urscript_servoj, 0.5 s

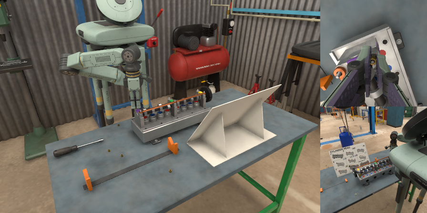R joints 94 111 -59 129 -54 98 -23, 506 -107 176, 0 0 -100, -92 40 0, 6. Torso joints 601. Base. Camera 1372 -467 652, -77 44 -47, 51 86 -3
servoj([1.6471, 1.9446, -1.0231, 2.2544, -0.9351, 1.7183, -0.4015])
rq_move(242)
set_torso([0.601])
set_base([0.000, 0.000, 0.0000])

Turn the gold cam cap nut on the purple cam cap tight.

servoj([1.6548, 1.9563, -1.0391, 2.2568, -0.9348, 1.6965, 0.7071])
rq_move(255)
set_torso([0.603])
